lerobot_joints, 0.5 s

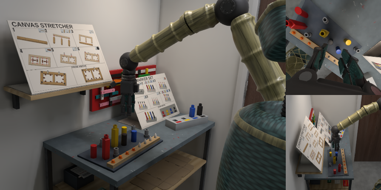R joints 150 -5 16 94 -5 -57 -17, 752 -36 982, -1 -1 -100, 58 -81 0, 44. Torso joints 467. Base. Camera -167 715 1368, 71 -65 -25, -66 -75 5
{"j1.pos": 150.4, "j2.pos": -4.9, "j3.pos": 16.1, "j4.pos": 93.8, "j5.pos": -5.0, "j6.pos": -57.4, "j7.pos": -16.6, "grip.pos": 39, "t1.pos": 467.2, "forward.pos": 0.0, "left.pos": 0.0, "turn_left.pos": 0.0}

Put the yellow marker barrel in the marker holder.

{"j1.pos": 147.8, "j2.pos": -8.4, "j3.pos": 19.9, "j4.pos": 91.6, "j5.pos": -4.8, "j6.pos": -56.0, "j7.pos": -16.9, "grip.pos": 39, "t1.pos": 467.3, "forward.pos": 0.1, "left.pos": 0.0, "turn_left.pos": 0.0}
